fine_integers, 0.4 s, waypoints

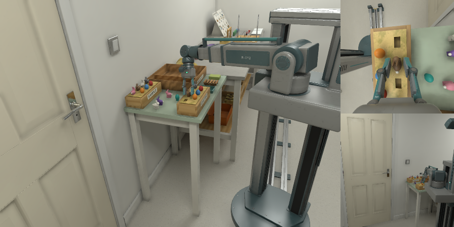R 60 -520 93, 37 25 -90, 31 -94 -13, 32. Base. Camera 1067 265 680, -64 -59 -49, -65 76 -7
5955,-52012,9313,-28502,-4093,-6071,3220,0,0,0

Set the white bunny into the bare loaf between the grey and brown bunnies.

5968,-52091,9597,-28490,-4093,-6044,3876,-4,-4,1
